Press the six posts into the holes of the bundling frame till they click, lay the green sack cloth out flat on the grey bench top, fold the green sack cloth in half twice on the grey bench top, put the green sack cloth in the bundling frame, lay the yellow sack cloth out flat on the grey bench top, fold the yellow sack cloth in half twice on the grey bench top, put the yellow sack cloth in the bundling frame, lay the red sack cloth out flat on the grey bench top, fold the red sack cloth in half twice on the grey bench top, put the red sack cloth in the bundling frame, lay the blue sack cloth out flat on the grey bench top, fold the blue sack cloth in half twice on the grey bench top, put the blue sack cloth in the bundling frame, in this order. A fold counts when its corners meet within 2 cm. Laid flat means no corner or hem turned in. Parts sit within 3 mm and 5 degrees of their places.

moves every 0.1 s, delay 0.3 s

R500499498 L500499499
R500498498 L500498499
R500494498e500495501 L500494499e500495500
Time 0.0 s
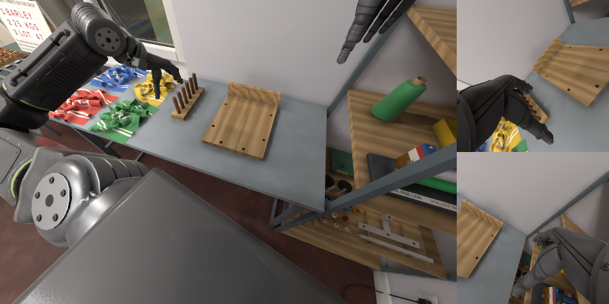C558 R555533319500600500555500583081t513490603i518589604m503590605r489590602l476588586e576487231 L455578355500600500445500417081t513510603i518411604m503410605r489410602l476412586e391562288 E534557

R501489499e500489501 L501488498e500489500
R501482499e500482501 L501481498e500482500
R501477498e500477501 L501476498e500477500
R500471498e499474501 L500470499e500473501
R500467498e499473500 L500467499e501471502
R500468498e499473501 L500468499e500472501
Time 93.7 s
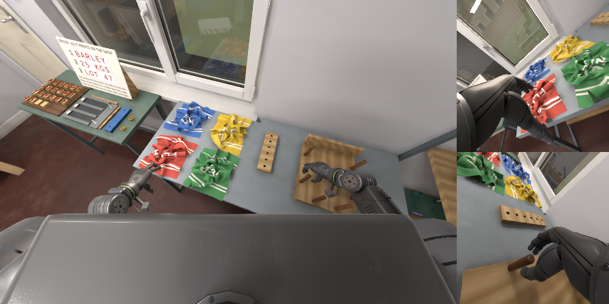C563 R593664301500600500457500590034t512516604i520562605m505562605r492534555l482533550e608602210 L428651292503598521487521403081t513511603i520411604m505410605r492467556l482467550e426608187 E500562

R500489500
R499495500
hold
hold
hold
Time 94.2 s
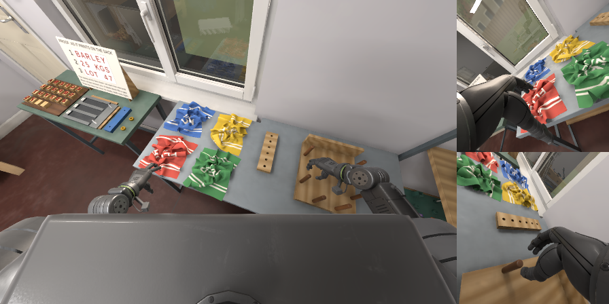C563 R593654301500600500457500590034t512516604i520562605m505562605r492533555l482533550e611598209 L428651292503598521487521403081t513511603i520411604m505410605r492467556l482467550e426608188 E500562

Rt504502500i500504500m500501500
Rt525514498i501517500m500511502r500499504l500500501
Rt541532488i502535494m500530502r498507529l499500514
Rt540547474i502548481m499549493r495542545l493519534
Rt517554463i501539478m498549482r492580527l486555530
Rt495544468i500520485m498531484r495580498l484568507
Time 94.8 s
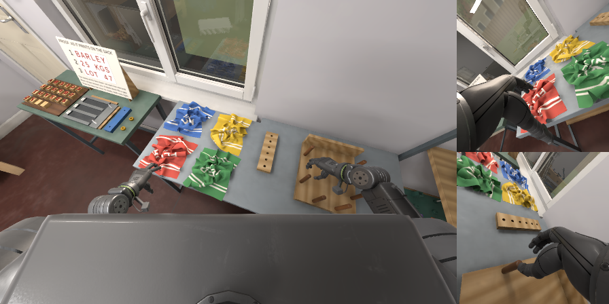C563 R592654301500600500457500590036t527522605i521573606m505569607r492532558l482533551e611598208 L428651292503598521487521403081t513511603i520411604m505410605r492467556l482467550e426608187 E500562

Rt488525481i500507494m499513490r499549481l489550488
Rt491509494i499499502m500503498l497520487
Rt497495505i495484514m500482511r501497502l500504495
Rt495482511i492456523m500442512r502459517l502483510
Rt486470511i493433517m501419484r505424501l509450507
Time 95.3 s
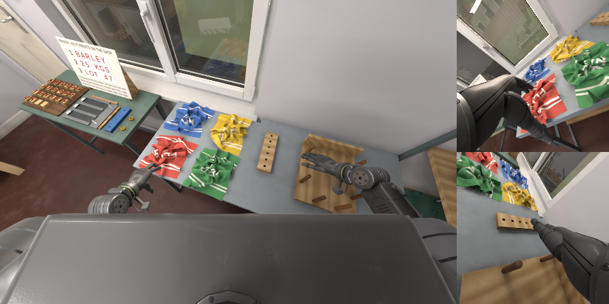C563 R592654301500600500457500590022t550586563i522618585m503623591r485619584l466600576e611598208 L428651292503598521487521403081t513511603i520411604m505410605r492467556l482467550e426608187 E500562

Rt475463501i497445507m502436461r506425469l514436484
Rt475468494m502471461r504456459l511453464
Rt484480494i501489498
Rt492492497i500496499m500500494
Rt496496498i500496499m500500498r500500495l501500496
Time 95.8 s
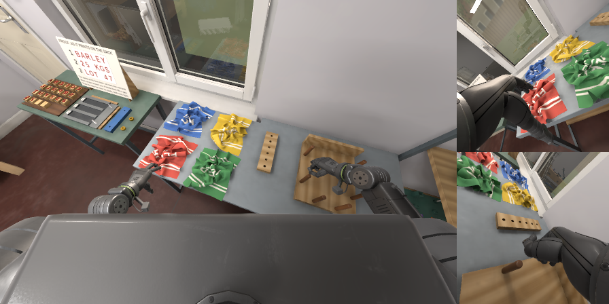C563 R592654301500600500457500590000t527548571i514548607m505537569r491535568l479534566e611598208 L428651292503598521487521403081t513511603i520411604m505410605r492467556l482467550e426608187 E500562

R501505500i500496499
R502513501i500496499r500500497
R503520501t500499500
R502522501r500500499l500500499
R501521500
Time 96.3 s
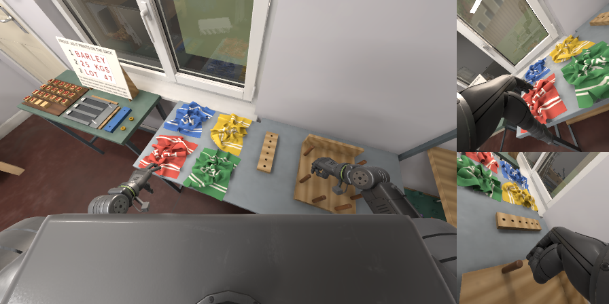C563 R593655301500600500457500590000t518538567i514542605m505537563r492534557l481532551e611598208 L428651292503598521487521403081t513511603i520411604m505410605r492467556l482467550e426608188 E500562

R500518500
R499514500
hold
hold
Ri499505502
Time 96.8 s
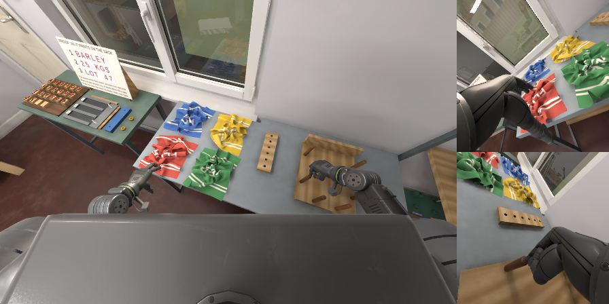C563 R594662302500600501457499590000t518537567i515536603m505536563r492533555l481532550e609601211 L428651293503598521487521403081t513511603i520411604m505410605r492467556l482467550e426608188 E500562

Ri499508503
Ri498509503
R500509497i498510503
R500500498i498511504
R501490497i498511503e500497495
R505484487i498510503
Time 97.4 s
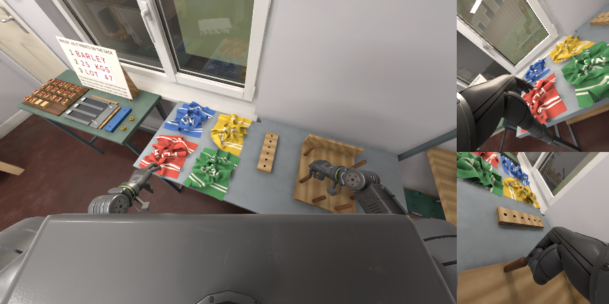C563 R594662302500600501457499590000t518537568i515535603m505536563r492533555l481532550e610601211 L428651293503598521487521403081t513511603i520411604m505410605r492467556l482467550e426608188 E500562

R511480474i499505501
R516485458500500500500i500499500
R519493449i501495499
R520500449499500500500i501496499
R518506455e485487465
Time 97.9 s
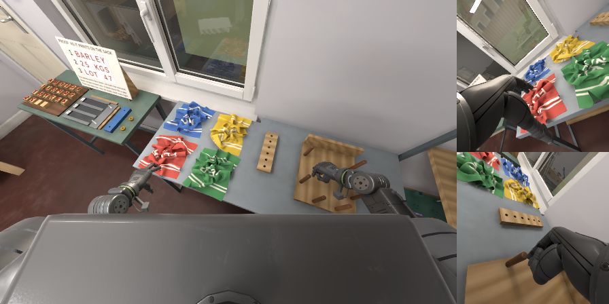C563 R596657294500600500457500590000t518537567i514545606m505536563r492533555l481532550e610596203 L428651292503598521487521403081t513511603i520411604m505410605r492467556l482467550e426608187 E500562

R512512470e480503477
R506517483e482511489
R502519494
R500518498
R500513500
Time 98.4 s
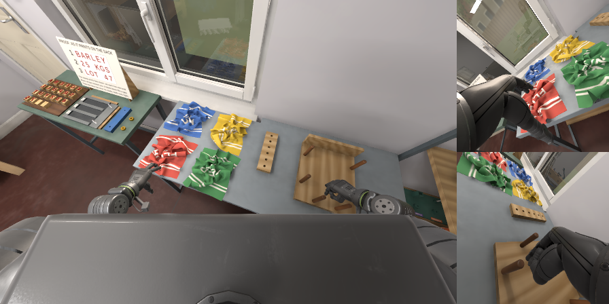C563 R603660278500600500457500590000t518537567i515540605m505536563r492533555l481532550e604591190 L428651292503598521487521403081t513511603i520411604m505410605r492467556l482467550e426608188 E500562

Ri499502501
Ri499502501
Ri499503501
Ri499505502
Ri499505502
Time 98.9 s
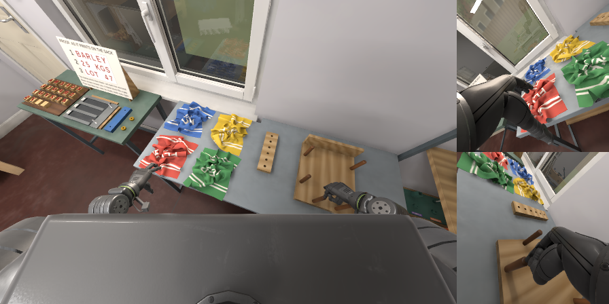C563 R603663279500600500457500590000t518537568i515535603m505536563r492533555l481532550e604593191 L429652293503598521487521403081t513511603i520411604m505410605r492467556l482467550e427608188 E500562

R501504498
R500494499i499506502
R507486497i499507502
R520480494i499507502e499494493
R534482488i499503501e494499493
R546490482i500502501e489508496
R550498480500501500500i500499500e492508500
